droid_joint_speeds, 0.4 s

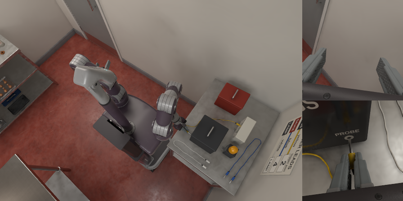R joints -18 36 75 90 -97 39 32, 219 -282 53, 1 -66 -75, -100 -2 1, 12. L joints 102 2 49 128 -71 -75 -161, 204 490 355, 83 50 -26, 56 -78 28, 94. Torso joints 865. Base. Camera -132 -384 1451, 26 32 -91, 61 -78 -10

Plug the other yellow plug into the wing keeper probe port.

[0.13, -0.01, 0.04, -0.03, -0.12, 0.05, 0.00, 1.00, 0.00, 0.00, 0.00, 0.00, 0.00, 0.00, 0.00, 0.00, 0.000, 0.000, 0.000, 0.000]
